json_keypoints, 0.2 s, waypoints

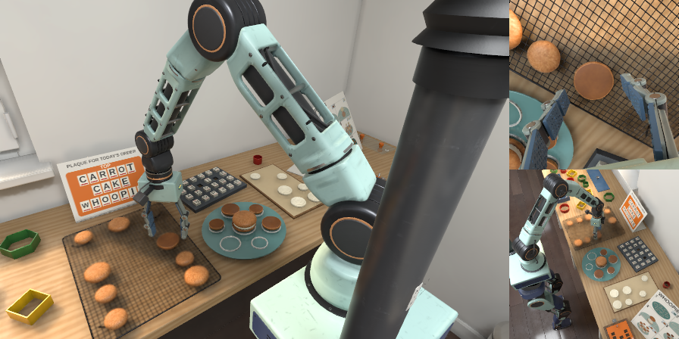R 497 160 65, 1 0 -100, 64 76 1, 80. Base. Camera -157 360 647, 69 -53 -50, -59 -80 3
{"arm": {"points": [495.6, 160.3, 184.6, 464.9, 122.1, 64.3, 529.2, 198.4, 65.0]}, "base": [0.0, 0.0, 0.000]}

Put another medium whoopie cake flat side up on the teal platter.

{"arm": {"points": [491.0, 165.9, 166.2, 460.2, 127.6, 45.8, 524.5, 204.0, 46.5]}, "base": [0.1, 0.3, 0.000]}
